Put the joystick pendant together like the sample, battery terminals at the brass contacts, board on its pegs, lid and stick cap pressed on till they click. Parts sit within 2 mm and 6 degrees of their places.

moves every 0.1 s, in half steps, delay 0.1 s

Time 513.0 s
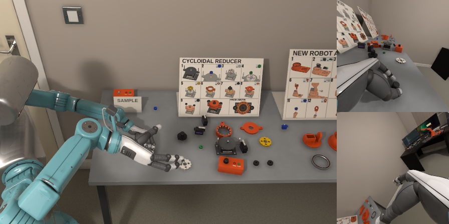C545 R505683399580522555552520417096t515488623i521606624m504606625e425673329 L485805486524561425405500470013t515473624i515433625m506456574e379771531

Li500505500
Lt500497500i500505500
Lt500501500i500501500
Lt500495498i501506498m500500499
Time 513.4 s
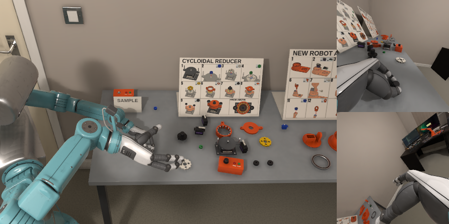C545 R505683399580522555552520417096t515488623i521606624m504606625e425673329 L485805486524561425405500470008t515470624i515437626m506456574e379772531

Lt501488496i502512496m500500497
Lt501483495i502515495
Lm500500497
L499488504i502515495m500500497
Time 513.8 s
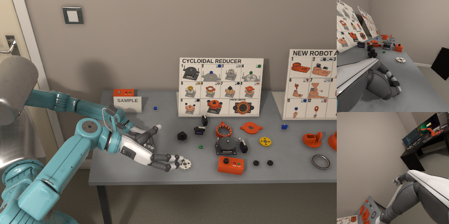C545 R505683399580522555552520417096t515488623i521606624m504606625e425673329 L485805486524561425405500470006t515469624i516439625m506456572e379772531

L498468508m500500497
L491454521500496500500m500500497
L481452539500488500500m500500497
L468456560500478500500e452492541
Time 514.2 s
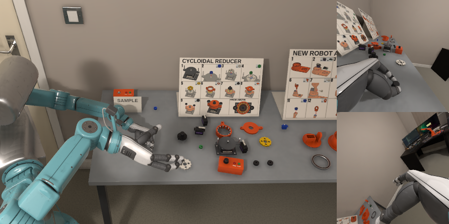C545 R505683399580522555552520417096t515488623i521606624m504606625e425673329 L484800487525561425405500469006t515468624i515439625m506456569e378770533

L458458579500472500500t502484495m500500497
L453460590500470500500
L453462592498470500500m500500497
L453462592498468500500
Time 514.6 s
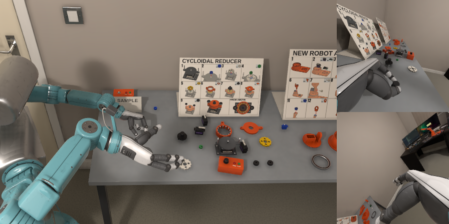C545 R505683399580522555552520417096t515488623i521606624m504606625e425673329 L477791503539561431413501452006t515468624i515439625m506456566e366769542

L453462592500468500500
L453462592500470500500m500499498
L455464592500470500500
L455464592500470502500e446474523
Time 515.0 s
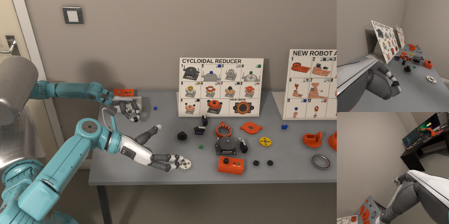C545 R505683399580522555552520417096t515488623i521606624m504606625e425673329 L467783523554561441426501433006t515468624i515439625m506455563e352768547

L453462592500468500500e448470523
L452464594500468500500
L452472594500468500500
L454480594500466500500
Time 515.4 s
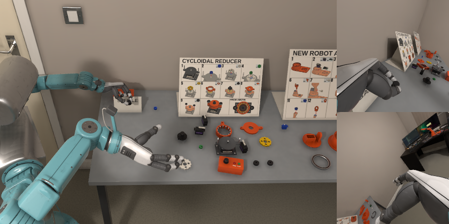C545 R505683399580522555552520417096t515488623i521606624m504606625e425673329 L458775543565561455443500418006t515468624i515439625m506455562e341762551

L455494592500462500500
L456514588500462500500
L457538585500462500500
L462558578500462500500e480522481
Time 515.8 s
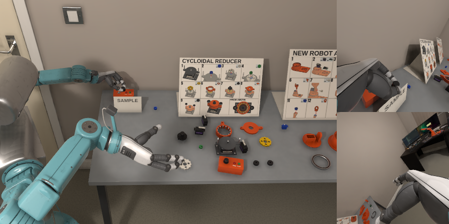C545 R505683399580522555552520417096t515488623i521606624m504606625e425673329 L449774563575561473466500406006t515468624i515439625m506455562e333760552

L467572564500464500500
L475572548502472500500
L484560533502480500500
L492538519500486500500
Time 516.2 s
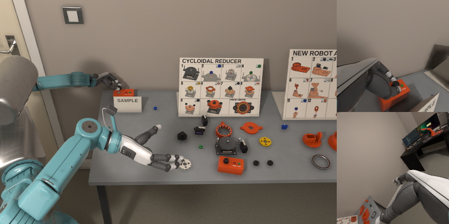C545 R505683399580522555552520417096t515488623i521606624m504606625e425673329 L442787578579560492490500401006t515468624i515439625m506455562e329766547

L496518507
hold
hold
hold
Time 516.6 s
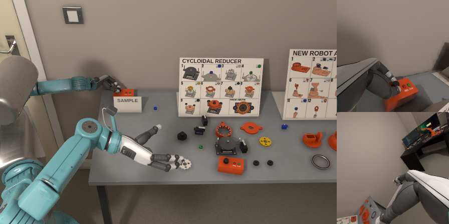C545 R505683399580522555552520417096t515488623i521606624m504606625e425673329 L441792581580560497496500400006t515468624i515439625m506455562e330769544

L500502500
L500506500
L500508500
L500510500
L500510500
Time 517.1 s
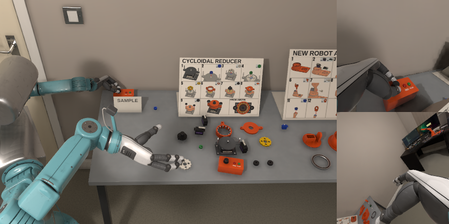C545 R505683399580522555552520417096t515488623i521606624m504606625e425673329 L441793581580560497496500400006t515468624i515439625m506455562e330770544

L500510500
L500510500
L500510500
L500510500
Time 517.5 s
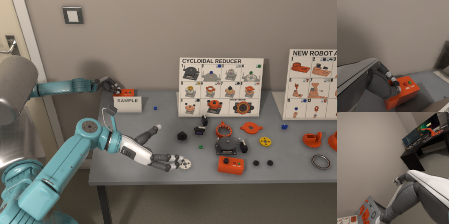C545 R505683399580522555552520417096t515488623i521606624m504606625e425673329 L441795581580560497496500400006t516468624i515439625m506455562e330771543

L500514500500500502500
L500514500
L500514500
hold
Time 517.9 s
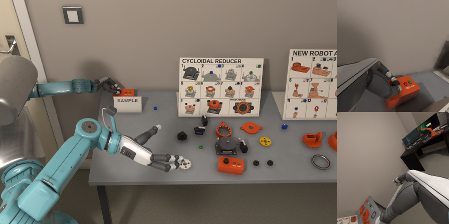C545 R505683399580522555552520417096t515488623i521606624m504606625e425672329 L441795581580560497496501400006t518468624i515439625m506455562e330771543

Lt498485495
hold
hold
hold
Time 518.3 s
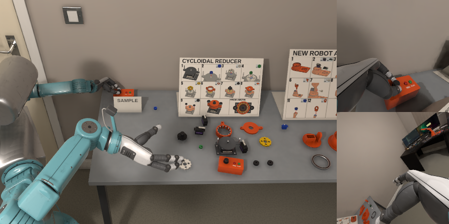C545 R505683399580522555552520417096t515488623i521606624m504606625e425673329 L441796581580560497496501400006t517468624i515439625m506455562e330771543

hold
hold
hold
hold
hold
hold
hold
Lt497485495i503515494
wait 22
Lt496485495i502515495
hold
hold
hold
hold
hold
hold
hold
hold
hold
hold
hold
hold
hold
hold
hold
hold
hold
hold
L500504500
L500496500
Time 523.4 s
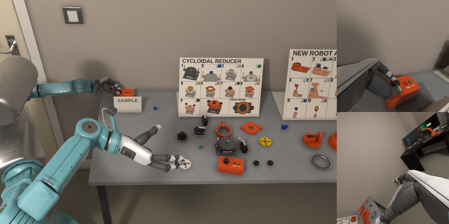C545 R505683399580522555552520417096t515488623i521606624m504606625e425673329 L441796581580560497496500400006t516468624i517439625m506455562e330771543

L500492500
L500488500
L500490500
Lt502486496
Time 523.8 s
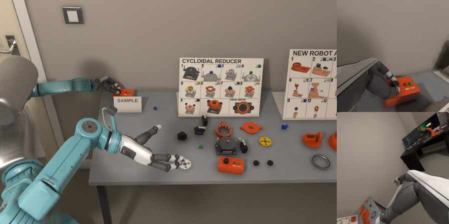C545 R505683399580522555552520417096t515488623i521606624m504606625e425673329 L441794581579561497496500400006t512467623i516439625m506455562e330770544

hold
hold
L500504500t504485496e499496504
L500508500t503489497i501512496
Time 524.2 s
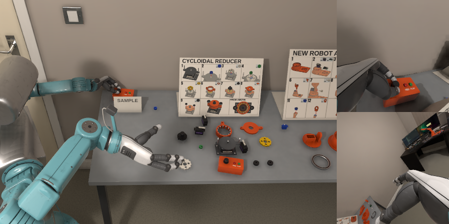C545 R505683399580522555552520417096t515488623i521606624m504606625e425673329 L441794581579561497496500400006t512468624i517439625m506455562e330770544

Lt501496499i500504499
Lt499500500i500499500
Lt499501500
Lt499502500i501499500
Lt499503500i500498500
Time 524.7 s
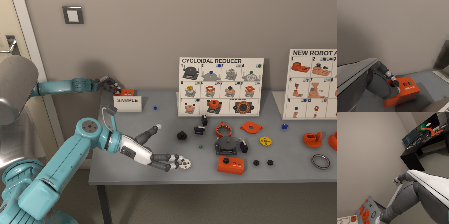C545 R505683399580522555552520417096t515488623i521606624m504606625e425673329 L441795581579561497496500400008t513469624i516437625m506455562e330770544

L500502500t499504500i500496500
Li500497500
hold
hold
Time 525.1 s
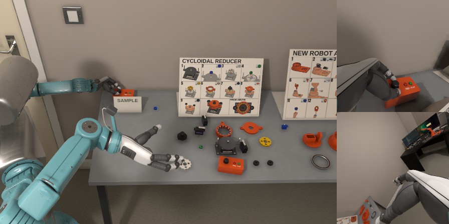C545 R505683399580522555552520417096t515488623i521606624m504606625e425673329 L441795581579561497496500400013t512473624i516434625m506455562e330770544

L500498500
L500482498
L500462498t501502500i500498500m500501502
L504448491t502507500i499493500m500501506
L508442483t503507500
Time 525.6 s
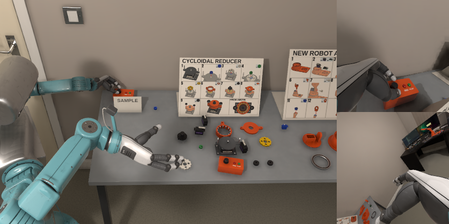C545 R505683399580522555552520417096t515488623i521606624m504606625e425673329 L441791581579561497496500400015t512474624i517433625m506455563e330769545

L512432472i499495500m500500506
L517424461m500500506e525486516
L523422450m500500505e538490513
L528430441m500501504e548498507
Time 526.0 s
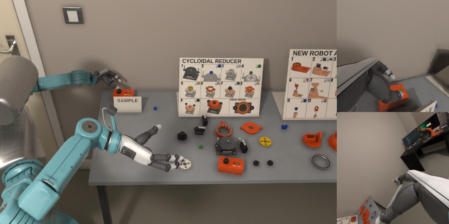C545 R505683399580522555552520417096t515488623i521606624m504606625e425673329 L443777575579561497496500400024t514480624i515426625m506456570e333766548

L532452431e556512496
L532476429m500500501e556520488
L528496441
L518504457
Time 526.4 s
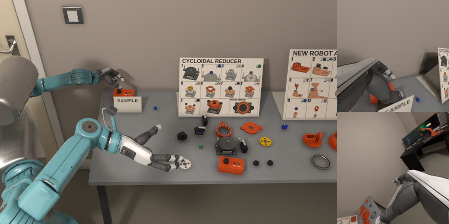C545 R505683399580522555552520417096t515488623i521606624m504606625e425673329 L449767561579561497496500400024t515481624i515426625m506457574e344768547

L509506477
hold
L500502498
hold
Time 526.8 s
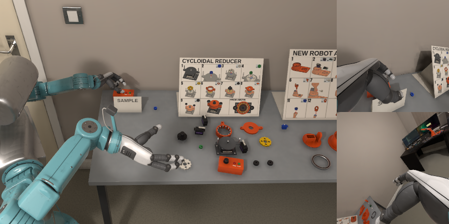C545 R505683399580522555552520417096t515488623i521606624m504606625e425673329 L452767556579561497496500400024t515481624i515426625m506456574e348770545

L500500500
hold
hold
hold
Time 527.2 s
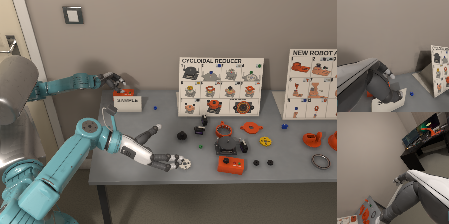C545 R505683399580522555552520417096t515488623i521606624m504606625e425673329 L452767556579561497496500400024t515481624i515426625m506456574e348770545

hold
hold
hold
hold
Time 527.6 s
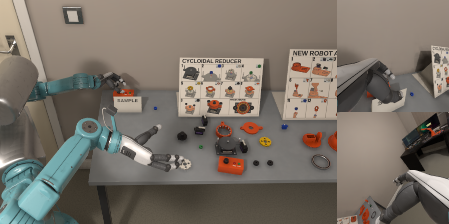C545 R505683399580522555552520417096t515488623i521606624m504606625e425673329 L452767556579561497496500400024t515481624i515426625m506456574e348770545

done
